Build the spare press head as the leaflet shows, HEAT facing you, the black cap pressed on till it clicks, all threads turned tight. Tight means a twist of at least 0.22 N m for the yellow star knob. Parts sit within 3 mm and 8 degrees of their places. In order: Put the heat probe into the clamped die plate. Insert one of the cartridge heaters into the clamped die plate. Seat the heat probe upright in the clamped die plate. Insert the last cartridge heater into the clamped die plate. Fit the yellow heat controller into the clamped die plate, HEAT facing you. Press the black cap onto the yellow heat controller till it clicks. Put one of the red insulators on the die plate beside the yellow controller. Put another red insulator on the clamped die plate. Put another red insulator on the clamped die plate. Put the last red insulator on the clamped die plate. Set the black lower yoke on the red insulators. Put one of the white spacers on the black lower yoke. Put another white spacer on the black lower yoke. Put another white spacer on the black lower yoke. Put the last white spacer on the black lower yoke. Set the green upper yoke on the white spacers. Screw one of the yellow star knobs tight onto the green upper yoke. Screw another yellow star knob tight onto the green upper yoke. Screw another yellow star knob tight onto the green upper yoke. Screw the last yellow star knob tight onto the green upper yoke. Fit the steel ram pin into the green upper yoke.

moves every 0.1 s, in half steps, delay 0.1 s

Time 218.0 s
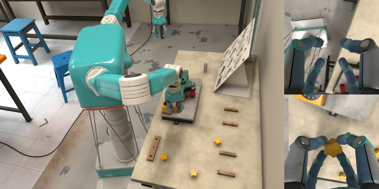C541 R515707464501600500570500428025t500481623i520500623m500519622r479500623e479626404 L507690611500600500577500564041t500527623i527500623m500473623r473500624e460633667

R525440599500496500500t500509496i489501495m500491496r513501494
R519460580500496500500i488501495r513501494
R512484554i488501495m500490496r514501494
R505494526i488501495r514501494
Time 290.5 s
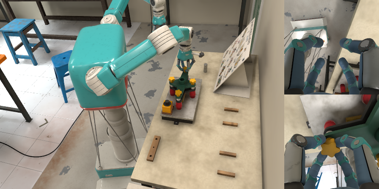C541 R535705534499600500403499476023t500478622i515500621m500514622r480500622e506624473 L506690611500600500577500564041t500527623i527500623m500473623r473500624e460633667

R504496501498556499500
R504496501498554499500
R504496501500554500500
R506496499501556498500
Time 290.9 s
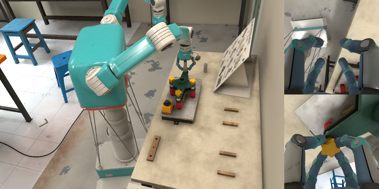C541 R535705534499600500401499515023t500478622i515500621m500514622r480500622e504622475 L506690611500600500577500564041t500527623i527500623m500473623r473500624e460633667

R506496499500556497500i478499486m499477485r527499483
R506496499498556499500
R504496498500556500500i478499486m499477485r527499483
R504496498500558500500i478499486m499477485r527499483
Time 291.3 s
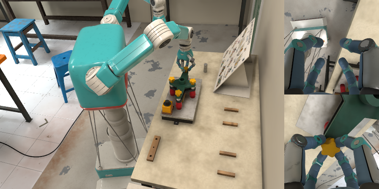C541 R535705535500600501417499556022t500478622i515500621m500514622r480500622e502619478 L506690612500600500577500564041t500527623i527500623m500473623r473500624e460633667

R505496496500550500500i478498486m499477485r527498483
R505496496498536499500i479498487m498477485r528498483
R505496496498526499500t500521489i479498487m498478486r528498484
R505496496500522500500i479498487m498478486r528498483
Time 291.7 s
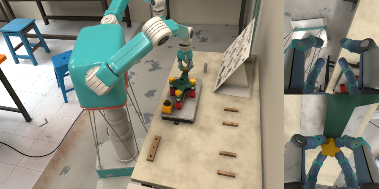C541 R535705535500600500434500575022t500478622i514500621m500513622r480500622e501618480 L506690612500600500577500564041t500527623i527500623m500473623r473500624e460633667

R500498500500496500500i479498487m498478486r528498483
Ri479498487m498478486r528498483
Ri479498487m498478486r528498483
Ri479498487m497478486r528498483
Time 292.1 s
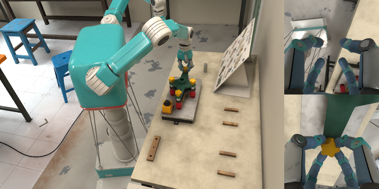C541 R535705535500600500433500574022t500478622i514500621m500513621r480500622e501618480 L507690611500600500577500564041t500527623i527500623m500473623r473500624e460633667

Ri479497487m497478486r528497483
Rt500514493i486498492m498485492r519498490 L502500497
R500496500t500503499i496500499m500496499r505500499 L517506488500502500500
Rt500499500i501500500m500501500r499500500 L537516475500504500500
R501494498t500498500i502500500m500502500r498500500 L562528459500506500500
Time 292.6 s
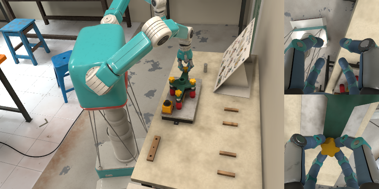C541 R535705535500600500433500574024t500476623i515500622m500514622r480500623e501618480 L509691610500600500577500564041t500527623i527500623m500473623r473500624e462633667

R501494498t500497500i503500500m500503500r497500500 L578536447500508500500
R500492500t500495500i507500500m500507500r495500500 L588540441500508500500
R498486496t500492500i515500500m500517500r490500500 L589540439501508498500
R496476489t500495500i516500500m500516500r492500500 L589542439501510498500e585524431
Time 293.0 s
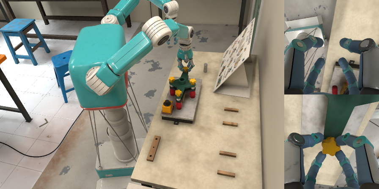C541 R535704535500600500434500575033t500472623i520500622m500519622r475500623e500617480 L526700598499600500581501559041t500527623i527500623m500473623r473500624e480636657

R489470474t500498500i510500501m500511500 L590542438500510497500e579528427
R481472443500502500500i504500501 L588542437498510499500e572532422
R474478412500506500500m500501501 L588542437498510499500
R468480393500506500500 L590540438501508498500
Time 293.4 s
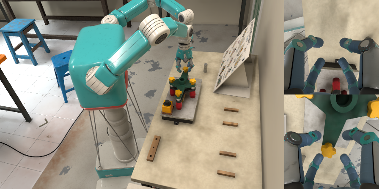C541 R533699526500600500434500576050t500468623i532500623m500532622r469500623e498612474 L545709585499600500585501553041t500527623i527500623m500473623r473500624e497642642

R466482386500506500500 L589540439501508498500
R464486385500506500500 L585538441500508497500
R464488385499506502500 L578534447500508497500
R464486382499506502500e462494388 L562526459500506497500
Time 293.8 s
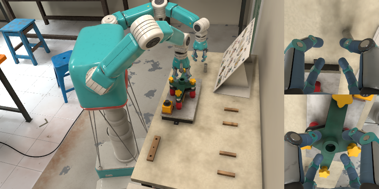C541 R526696502501600501438500579050t500469623i532500623m500532623r469500623e492603454 L564718572499600500588501548041t500527623i527500623m500473623r473500624e509651621

R464486382499506502500e466520363 L539516472500504497500
R466488383500506500500e462538358 L517504488
R467490385498506499500e450546364
R467490385498506499500e437556372 L499496502500500500500
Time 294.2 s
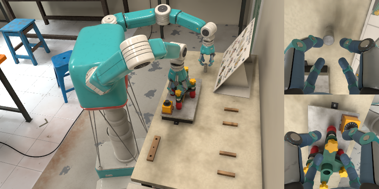C541 R519694476500600501442499581050t500469623i532500623m500532623r469500623e483606427 L572722567500600500589500545041t500527623i527500623m500473623r473500624e512657607

R467490385500506500500e424562385
R467490382499506502500e415564397
R466490383499506502500
R468488387498508499500
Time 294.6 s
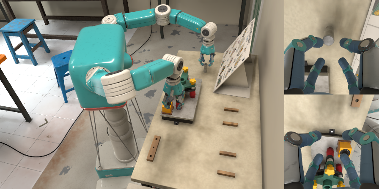C541 R512692451500600501445499584050t500469623i532500623m500532623r469500623e467618401 L572722567500600500589500545041t500527623i527500623m500473623r473500624e512657607

R469490399
R477492422499504502500
R486494449499504502500
R493496477
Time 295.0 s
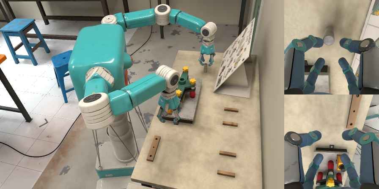C541 R507691432500600501449499586050t500469623i532500623m500532623r469500623e449631389 L572722567500600500589500545041t500527623i527500623m500473623r473500624e512657607

hold
hold
hold
hold
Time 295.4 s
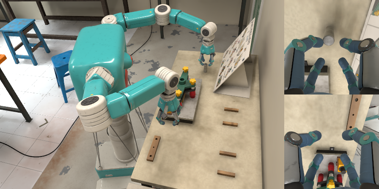C541 R506691430500600500449500586050t500469623i532500623m500532623r469500623e447632388 L572722567500600500589500545041t500527623i527500623m500473623r473500624e512657607

L496510512t500496500i495500500m500504500r506500499
L496522522
L495532519t500496500i495500500m500504500r506500500
L497532510t500496500i495500500m500504500r505500500
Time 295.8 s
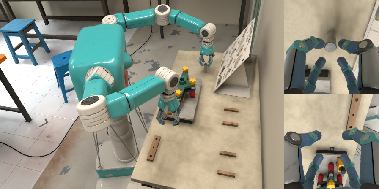C541 R506691430500600500449500586050t500469623i532500623m500532623r469500623e447632388 L571726570500600500589500545034t500523623i523500623m500476623r478500623e512659610

L498528503t500496500i495500500m500504500r504500500
L499522502t500496500i495500500m500504500r505500500
L499514502t500496500i495500500m500504500r505500500
L500506500t500496500i495500500m500504500r505500500
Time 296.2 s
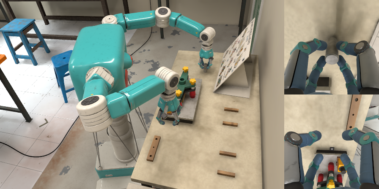C541 R506691430500600500449500586050t500469623i532500623m500532623r469500623e447632388 L571732570500600500589500545026t500519623i519500623m500480623r482500623e512662610

L498502499t500496500i495500500m500504500r505500500
Lt500496500i499500500m500505500r500500499
Lt500501500m500505500r499500499
Lt500496499i492500497m500505498r508500497
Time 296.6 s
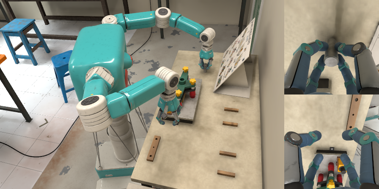C541 R506691430500600500449500586050t500469623i532500623m500532623r469500623e447632388 L571732570500600500589500545019t500516623i517500624m500483623r484500624e512663609

Lt500489494i481500490m500516491r519500491
Lt500481489i473500483m500524484r528500483
Lt500480488i471500481m500526482r529500481
hold
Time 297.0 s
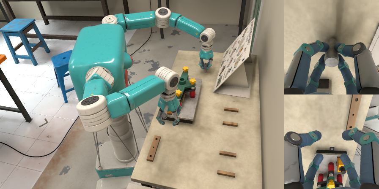C541 R506691430500600500449500586050t500469623i532500623m500532623r469500623e447632388 L571733570500600500589500545016t500515623i515500623m500485622r486500623e512663609

Lm500525483
hold
L500494500
L498482499
L496468495
L494446475
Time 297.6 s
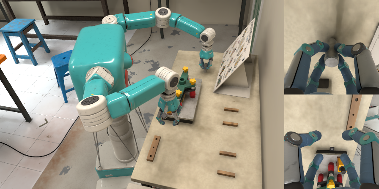C541 R506691430500600500449500586050t500469623i532500623m500532623r469500623e447632388 L571732570500600500589500545016t500515623i515500623m500486622r486500623e512662609

L489430452500502500500
L483426424500504500500
L477432405
L472438398500502500500
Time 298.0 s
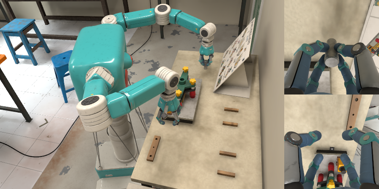C541 R506691430500600500449500586050t500469623i532500623m500532623r469500623e447632388 L569719561500600500590500544016t500515623i515500623m500486622r486500623e512656605

L468442397
L457444402498502499500
L447444404
L435446413500502500500
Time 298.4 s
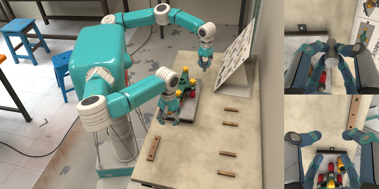C541 R506691430500600500449500586050t500469623i532500623m500532623r469500623e447632388 L562707539500600500590500543016t500515623i515500623m500486622r486500623e512649592

L428446420500502500500
L417448427500504500500
L413450433
L412456438
